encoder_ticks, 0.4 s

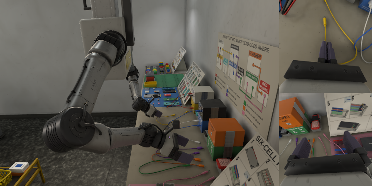R joints -27 68 -30 128 -45 -47 -78, 334 -361 178, 90 0 -44, 0 -100 0, 94. L joints -2 42 -76 113 -47 -81 -74, 245 209 34, 78 21 -58, 25 -97 0, 2. Torso joints 528. Base. Camera 219 -995 681, -8 93 -37, 100 6 -6
1740,2826,1706,3509,1540,1509,1159,94,2029,2530,1181,3335,1511,1129,1210,2,528,0,0,2048

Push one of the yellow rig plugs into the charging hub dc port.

1740,2825,1706,3509,1541,1508,1158,94,1976,2570,1126,3353,1414,1158,1231,0,528,0,0,2048
